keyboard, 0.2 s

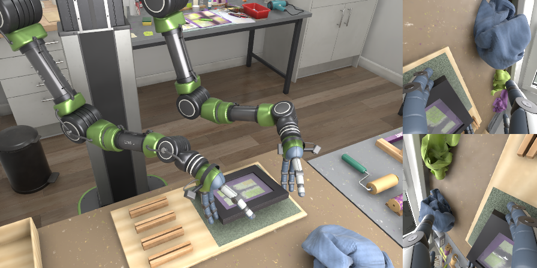R 85 703 580, 50 75 -43, -60 66 46, 126, tips 0 -75 145, 12 74 147, -12 74 147. L 277 700 676, 3 75 -66, -2 -66 -75, 126, tips 0 75 145, 12 -74 147, -12 -74 146. Base. Camera 809, 1 60 80, 100 -1 0

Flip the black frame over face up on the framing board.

R> d1 f11 s1 x9 L> f11 s2 x9 middle 0 1 0
